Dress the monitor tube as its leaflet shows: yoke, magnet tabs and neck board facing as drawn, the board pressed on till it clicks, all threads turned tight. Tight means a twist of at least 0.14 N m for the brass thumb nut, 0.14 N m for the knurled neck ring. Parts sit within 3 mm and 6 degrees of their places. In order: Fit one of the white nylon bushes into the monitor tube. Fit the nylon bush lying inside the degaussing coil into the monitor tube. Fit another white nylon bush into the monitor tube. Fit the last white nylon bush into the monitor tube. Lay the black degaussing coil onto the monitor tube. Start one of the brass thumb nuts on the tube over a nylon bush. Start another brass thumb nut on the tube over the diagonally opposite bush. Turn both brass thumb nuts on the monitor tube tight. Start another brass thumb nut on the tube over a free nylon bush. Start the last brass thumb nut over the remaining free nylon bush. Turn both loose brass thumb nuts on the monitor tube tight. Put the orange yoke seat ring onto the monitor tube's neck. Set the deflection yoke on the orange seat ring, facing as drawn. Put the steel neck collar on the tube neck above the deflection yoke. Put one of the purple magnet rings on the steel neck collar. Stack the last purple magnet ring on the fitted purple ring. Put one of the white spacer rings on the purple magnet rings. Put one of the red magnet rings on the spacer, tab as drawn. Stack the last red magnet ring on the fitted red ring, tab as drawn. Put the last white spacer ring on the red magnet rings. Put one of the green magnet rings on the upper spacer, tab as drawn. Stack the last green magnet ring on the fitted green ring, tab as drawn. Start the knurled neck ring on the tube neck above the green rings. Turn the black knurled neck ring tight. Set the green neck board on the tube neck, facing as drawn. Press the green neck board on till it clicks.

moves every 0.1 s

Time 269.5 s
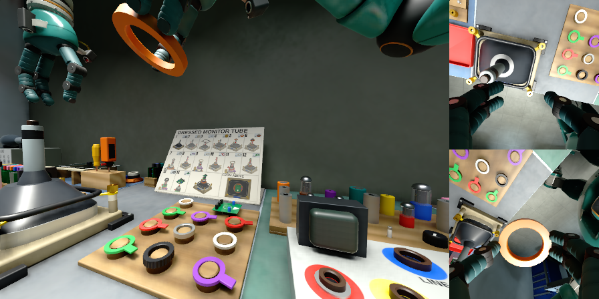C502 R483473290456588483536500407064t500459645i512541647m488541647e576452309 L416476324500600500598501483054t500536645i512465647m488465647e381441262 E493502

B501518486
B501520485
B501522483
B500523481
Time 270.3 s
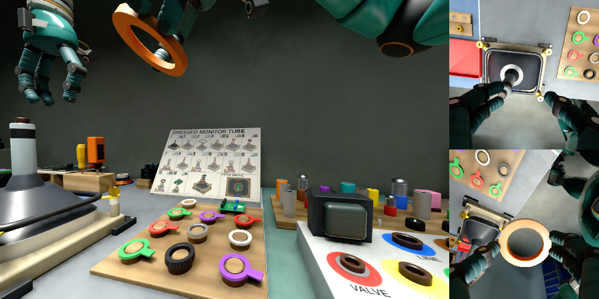C502 R483473290456588483536500407064t500459645i512541647m488541647e576452309 L416476324499600500598501483054t500536645i512465647m488465647e381441262 E493502

B501531475
B501533474
B501534473
B501535473
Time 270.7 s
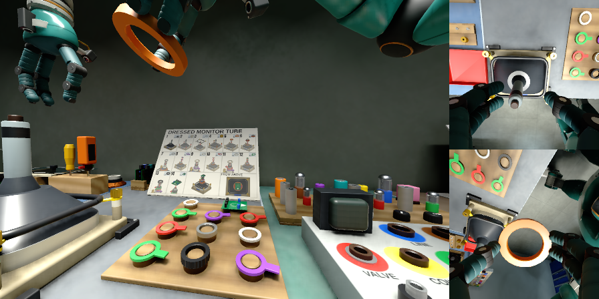C502 R483473290456588483536500407064t500459645i512541647m488541647e576452309 L416476324499600500598501482054t500536645i512465647m488465647e381441262 E493502

B501536472
B501537471
B501538470
B501539469
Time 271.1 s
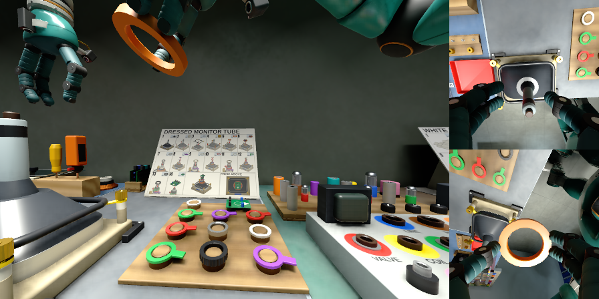C502 R483473290456588483536500407064t500459645i512541647m488541647e576452309 L416476324499600500598501483054t500536645i512465647m488465647e381441262 E493502

B501539469
B501540469
B502540469
B502540468
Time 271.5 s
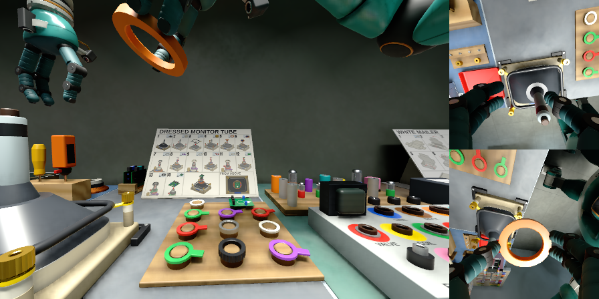C502 R483473290456588483536500407064t500459645i512541647m488541647e576452309 L416476324500600500598501482054t500536645i512465647m488465647e381441262 E493502

B501540468
B501540468
B501540468
B502540469
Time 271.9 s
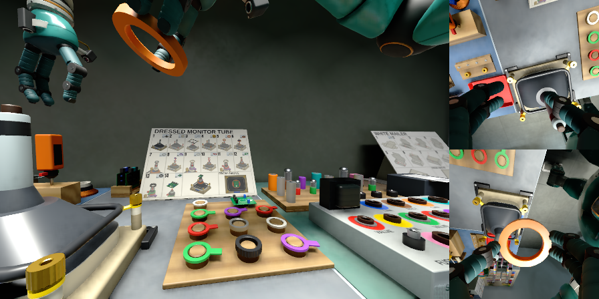C502 R483473290456588483536500407064t500459645i512541647m488541647e576452309 L416476324500600500598501483054t500536645i512465647m488465647e381441262 E493502

B502540469
B501539469
B501538470
B501537471
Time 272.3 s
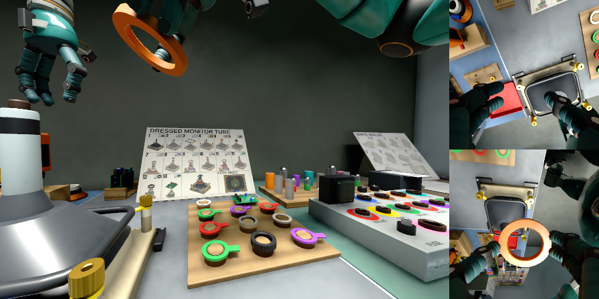C502 R483473290456588483536500407064t500459645i512541647m488541647e576452309 L416476324500600500598501482054t500536645i512465647m488465647e382441262 E493502

B501537471
B501536471
B501535473
B501533474
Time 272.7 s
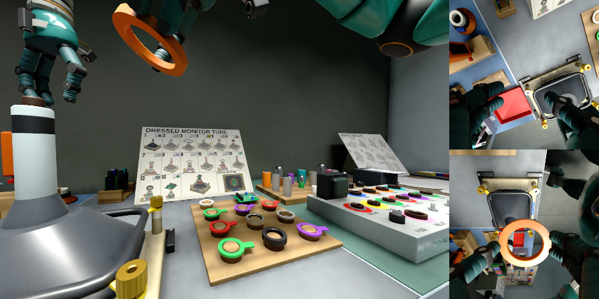C502 R483473290456588483536500407064t500459645i512541647m488541647e576452309 L416476324500600500598500482054t500536645i512465647m488465647e382441262 E493502

B501532475
B501531475
B501529476
B501528478
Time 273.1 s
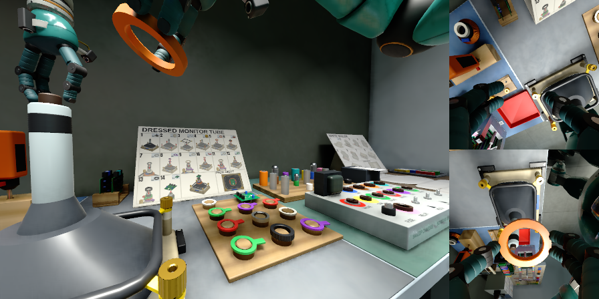C502 R483473290456588483536500407064t500459645i512541647m488541647e576452309 L416476324500600500598500482054t500536645i512465647m488465647e382441262 E493502

B501526480
B500525481
B500523482
B500521483
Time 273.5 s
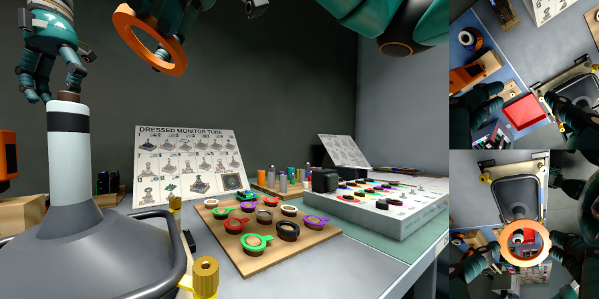C502 R483473290456588483536500407064t500459645i512541647m488541647e576452309 L416476324500600500598500482054t500536645i512465647m488465647e382441262 E493502

B501519485
B501517487
B500515488
B500513490
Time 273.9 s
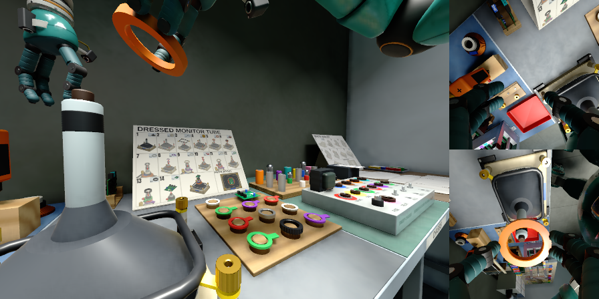C502 R483473290456588483536500407064t500459645i512541647m488541647e576452309 L416476324500600500598500482054t500536645i512465647m488465647e382441262 E493502

B500511491
B500508493
B500506495
B500504497
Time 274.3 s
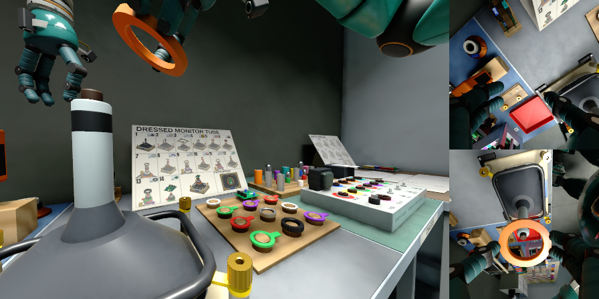C502 R483473290456588483536500407064t500459645i512541647m488541647e576452309 L416476324500600500598500482054t500536645i512465647m488465647e382441262 E493502

hold
hold
hold
R494501497 L498508505
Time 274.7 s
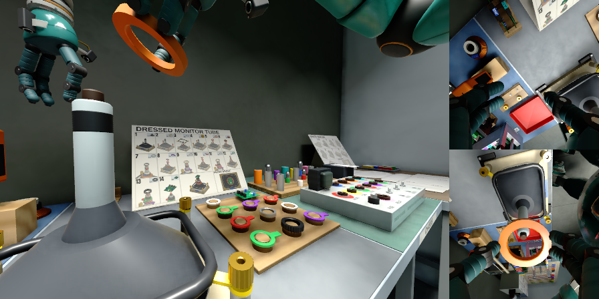C502 R483473290456588483536500407064t500459645i512541647m488541647e576452309 L416476324500600500598501482054t500536645i512465647m488465647e381441262 E493502

R486503494 L494517512
R478506492 L487528519
R474508490 L479536525
R478509492 L470542527500501500500
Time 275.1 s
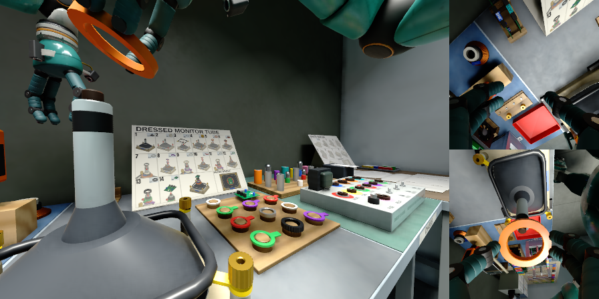C502 R475476286457588483537500407064t500459645i512541647m488541647e567452311 L411487332500600500598500483054t500536645i512465647m488465647e382445265 E493502

R486509495 L463544527
R494505497 L458543525
L455542523
R500500500 L453541519501501500500
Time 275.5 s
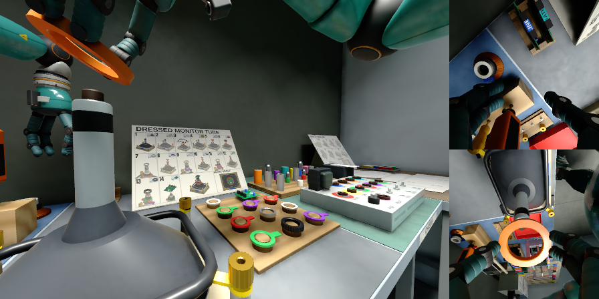C502 R471478285457588483536500407064t500459645i512541647m488541647e564453311 L393506343500600500598500482054t500536645i512465647m488465647e382454270 E493502

L452540514
L455538509500501501500
L460534503
L471525499
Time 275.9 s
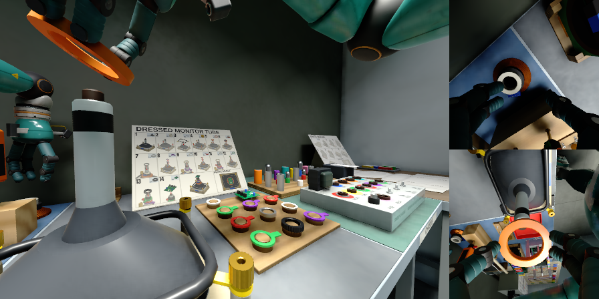C502 R471478285456588483536500407064t500459645i512541647m488541647e564453311 L374523347500600499598500480054t500536645i512465647m488465647e383463274 E493502

L481516497e498504497
L492507498
L497502499
L500500500
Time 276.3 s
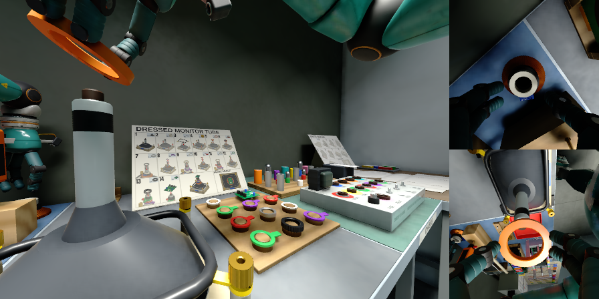C502 R471478285456588483536500407064t500459645i512541647m488541647e564453311 L369527346500600500598500480054t500536645i512465647m488465647e383465273 E493502

hold
R500501500
R501507502
R501515504e505506501
R501521504
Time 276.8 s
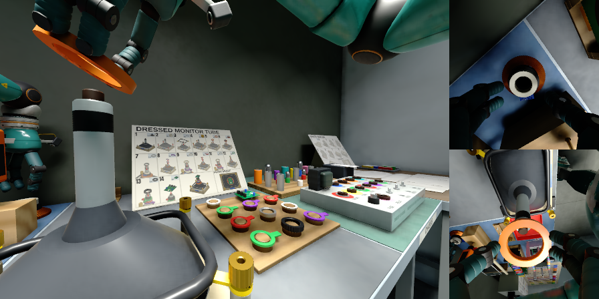C502 R471481286456588483537500407064t500459645i512541647m488541647e565454311 L369527346500600500598500480054t500536645i512465647m488465647e383465273 E493502

R500524502
R500530500
R500535500
R500536500
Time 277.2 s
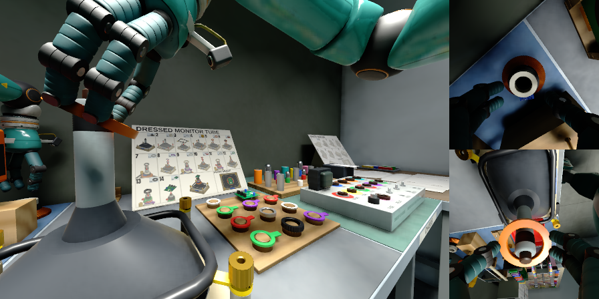C502 R471494286456588483537500407064t500459645i512541647m488541647e567462313 L369527346500600500598500480054t500536645i512465647m488465647e383465273 E493502

R500537500e503517501
R500536500
R500533500
R499526500
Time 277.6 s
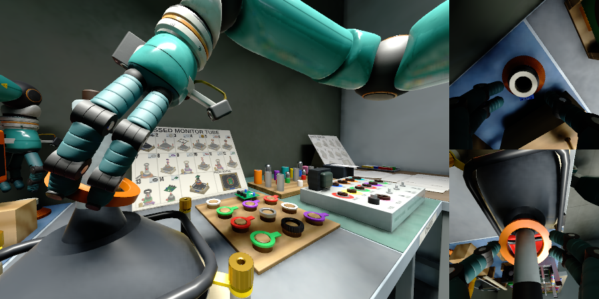C502 R471510286456588482537500407064t500459645i512541647m488541647e568470313 L369527346500600500598500480054t500536645i512465647m488465647e383465273 E493502

R499518500
R498513499
R498511499t500506500i500495500m500495500
R499507500t500502500i500498500m500501500
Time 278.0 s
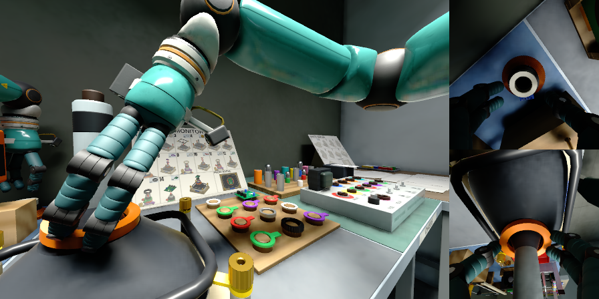C502 R470516286456588482537500407062t500461645i512542647m488536647e568474313 L369527346500600500598500480054t500536645i512465647m488465647e383465273 E493502

Rt500498500i500499500m500505500
Rt500497500i500501500m500507500
Rt500496500i500503500m500506500
Rt500495500i500504500m500506500
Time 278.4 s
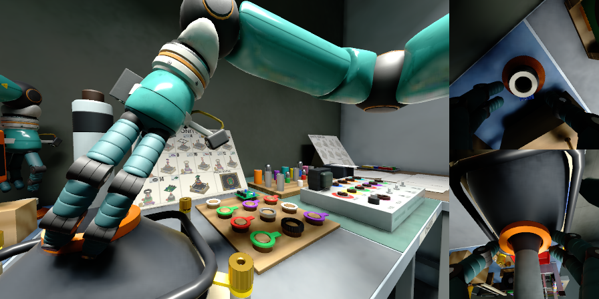C502 R470517286456588482537500407068t500457646i512543647m488543647e568475313 L369527346500600500598500480054t500536645i512465647m488465647e383465273 E493502

Rt500493500i500505500m500505500
Rt500495500m500504500
hold
hold
hold
